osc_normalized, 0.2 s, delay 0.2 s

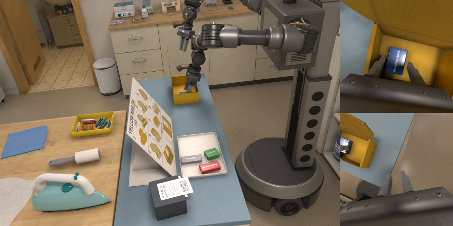R 569 -289 163, 29 20 -94, 59 -81 1, 25. L 572 27 44, 35 1 -94, 4 -100 0, 61. Base. Camera 600 1461 882, 5 -83 -56, -99 2 -11

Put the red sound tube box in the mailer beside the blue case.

[0.000, 0.000, 0.000, 0.000, 0.000, 0.000, 0.55, -0.030, 0.255, 0.097, 0.009, 0.006, 0.027, -0.11, 0.000, 0.000, 0.000]
